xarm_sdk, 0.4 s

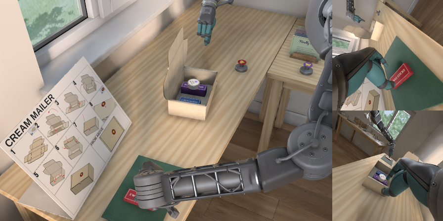R 408 -204 155, 1 34 -94, 11 93 34, 16, tips 16 25 125, 16 68 125, 6 44 74, -10 41 66. L 519 477 55, 49 -10 -87, 19 98 -1, 34, tips 15 -13 124, 15 -81 125, 6 -44 74, -10 -41 66. Base. Camera 320 1049 873, 16 -74 -66, -98 -19 -2
right.set_servo_cartesian([407.9, -203.6, 154.7, 160.1, -1.5, 174.0])
right.set_gripper_position(141)
right.move_thumb(15.5, 25.0, 124.6)
right.move_index(15.5, 68.4, 125.1)
right.move_middle(6.4, 43.5, 74.1)
right.move_ring(-9.7, 40.6, 66.0)
left.set_servo_cartesian([518.9, 476.7, 54.8, -179.2, 30.0, 169.6])
left.set_gripper_position(300)
left.move_thumb(14.9, -13.4, 124.3)
left.move_index(14.8, -80.7, 125.2)
left.move_middle(6.5, -43.8, 74.3)
left.move_ring(-10.0, -40.6, 66.0)
base.move(0.0, 0.0, 0.0)

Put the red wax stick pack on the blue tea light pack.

right.set_servo_cartesian([407.6, -204.1, 154.7, 160.1, -1.5, 174.0])
right.set_gripper_position(142)
right.move_thumb(15.9, 24.8, 124.5)
right.move_index(15.0, 68.3, 125.8)
right.move_middle(6.3, 43.4, 73.7)
right.move_ring(-9.7, 40.6, 66.1)
left.set_servo_cartesian([519.9, 482.1, 47.7, -179.8, 29.8, 169.3])
left.set_gripper_position(302)
left.move_thumb(15.1, -13.4, 124.4)
left.move_index(14.8, -81.2, 125.2)
left.move_middle(6.5, -43.8, 74.4)
left.move_ring(-10.0, -40.6, 66.1)
base.move(-0.2, -0.1, 0.0)
